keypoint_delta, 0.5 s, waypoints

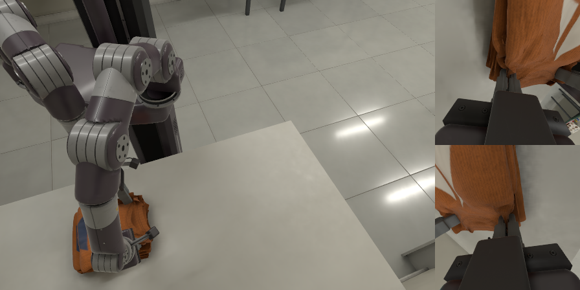R -302 855 387, 25 92 -29, -27 36 89, 8. L -249 854 237, -4 93 37, -32 -36 87, 7. Base. Camera 1732, 0 82 58, 100 0 0

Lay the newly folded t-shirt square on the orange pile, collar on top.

R501499500506493481492509525 L501500498493491521510509477 B500500500
